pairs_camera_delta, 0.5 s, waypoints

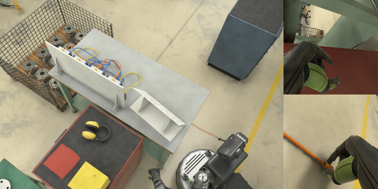R 956 526 2630, 19 59 78, 50 -74 45, 2, tips 15 34 124, 16 57 125, 7 44 65, -10 41 58, -21 40 52. L 68 611 1834, -51 30 81, -24 85 -47, 18, tips 15 -24 125, 15 -71 126, 6 -44 75, -10 -40 66, -22 -39 59. Base. Camera 2550, 3 -48 -88

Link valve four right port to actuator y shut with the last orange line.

R: position x=+4 y=-29 z=-40 rotation rx=-3.4 ry=+5.8 rz=-5.0 grip=-2 thumb thumb_x=+2 thumb_y=+14 thumb_z=-5 index index_x=+2 index_y=-14 index_z=-5 middle middle_x=+0 middle_y=+0 middle_z=-1 ring ring_x=-1 ring_y=+3 ring_z=-2 little little_x=+0 little_y=+2 little_z=-1 | L: grip=+1 thumb thumb_x=+0 thumb_y=+0 thumb_z=+0 index index_x=+0 index_y=+0 index_z=+0 middle middle_x=+0 middle_y=+0 middle_z=+0 ring ring_x=+0 ring_y=+0 ring_z=+0 little little_x=+0 little_y=+0 little_z=+0 | base forward=+0 left=+0 turn_left=+0.0
